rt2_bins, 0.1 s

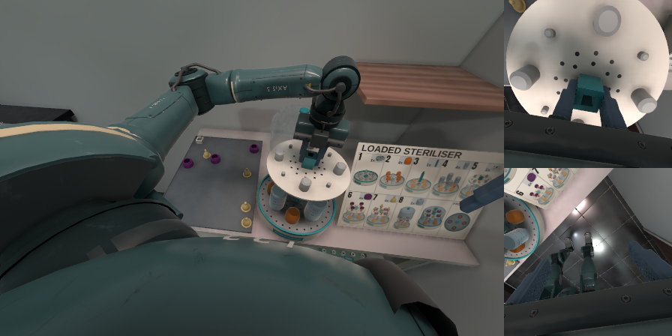R 404 -213 358, 0 0 -100, 0 -100 0, 110. L 448 112 263, 0 0 -100, 31 -95 0, 31. Base. Head 36 49. Camera 92 47 595, 53 39 -75, 59 -80 0

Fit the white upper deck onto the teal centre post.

0 128 128 128 128 128 128 0 128 128 128 128 128 128 206 128 128 128 128 128
